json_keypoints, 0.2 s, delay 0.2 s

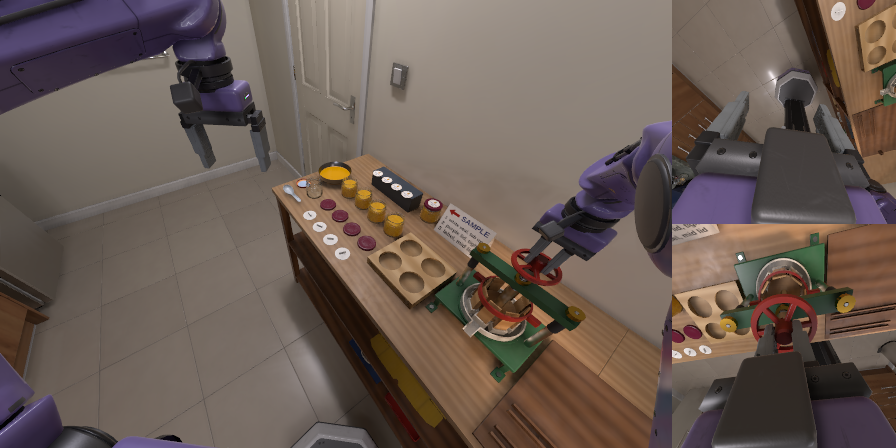R 482 -389 288, 0 0 -100, -77 -63 0, 25. L 493 228 483, 0 0 -100, 0 -100 0, 94. Base. Camera 130 9 709, 70 8 -71, 11 -99 0
{"right": {"points": [481.5, -389.0, 407.6, 499.3, -375.2, 287.6, 464.6, -403.6, 287.6]}, "left": {"points": [493.2, 228.4, 602.6, 493.4, 171.3, 482.6, 493.3, 285.3, 482.6]}, "base": [0.0, 0.0, 0.000]}

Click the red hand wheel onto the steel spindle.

{"right": {"points": [482.1, -389.4, 396.3, 495.5, -378.2, 276.3, 468.5, -400.3, 276.3]}, "left": {"points": [493.8, 227.8, 602.3, 493.8, 170.8, 482.3, 493.8, 284.8, 482.3]}}
